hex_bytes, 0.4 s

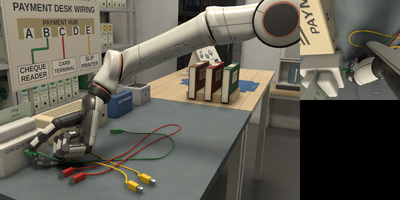R -282 311 666, -87 20 -44, 28 95 -11, 0, tips 20 61 174, 21 96 178, 9 64 89, -14 61 79, -30 59 72. Base. Camera 1223, 0 27 96, 100 0 0

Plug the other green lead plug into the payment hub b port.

75E6FE6447E17F97DBFFF80080080082D81D7F8800800800800800800800800800800800800
